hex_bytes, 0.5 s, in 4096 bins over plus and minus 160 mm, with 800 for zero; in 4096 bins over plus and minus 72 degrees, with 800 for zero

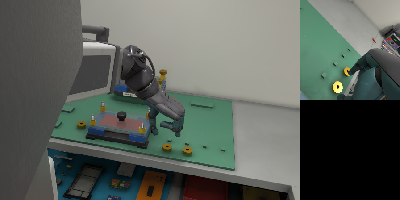R 73 465 686, 0 100 0, 100 0 -5, 26, tips 15 16 122, 15 77 123, 6 37 86, -9 31 78, -18 32 70. Base. Camera 536, 3 47 88, 100 -5 0

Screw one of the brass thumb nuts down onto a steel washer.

7F281588D800800800BD7800800800800800800800800800800800800800800800800800800
